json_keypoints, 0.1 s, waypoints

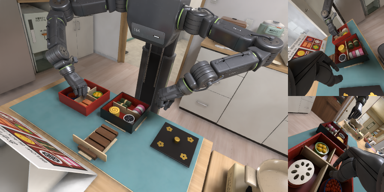R 479 -109 777, -3 7 -100, 2 100 7, 5, tips 12 27 105, 13 52 106, 6 36 61, -8 35 53, -18 32 49. L 418 259 871, 0 0 -100, -43 90 0, 5, tips 13 -26 104, 13 -51 105, 5 -36 62, -8 -34 55, -18 -33 50. Base. Camera 927 381 1281, -75 -31 -59, -48 86 17
{"right": {"points": [483.3, -117.4, 896.2, 479.2, -121.2, 775.7, 479.8, -96.5, 777.5], "thumb": [12.5, 26.7, 104.8], "index": [12.7, 52.3, 105.9], "middle": [5.8, 35.7, 60.9], "ring": [-7.9, 34.6, 53.4], "little": [-18.2, 32.3, 48.8]}, "left": {"points": [417.6, 258.7, 991.4, 412.5, 270.1, 871.4, 423.0, 247.7, 871.4], "thumb": [12.7, -26.2, 104.1], "index": [13.1, -50.8, 104.9], "middle": [5.4, -36.3, 61.8], "ring": [-8.0, -33.6, 54.9], "little": [-17.8, -33.0, 49.6]}, "base": [0.0, 0.0, 0.000]}

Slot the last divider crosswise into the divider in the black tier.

{"right": {"points": [483.2, -117.1, 901.1, 479.0, -121.1, 780.5, 479.6, -95.9, 782.3], "thumb": [12.5, 26.4, 104.9], "index": [12.5, 52.4, 105.8], "middle": [5.7, 36.0, 60.5], "ring": [-8.4, 34.6, 54.4], "little": [-18.2, 32.4, 49.7]}, "left": {"points": [448.3, 241.8, 991.8, 441.0, 252.8, 871.8, 455.5, 231.1, 871.7], "thumb": [12.6, -25.3, 104.8], "index": [13.1, -53.2, 105.2], "middle": [5.4, -36.4, 63.0], "ring": [-8.1, -33.6, 55.4], "little": [-17.4, -33.0, 49.6]}, "base": [0.0, -0.2, -0.001]}
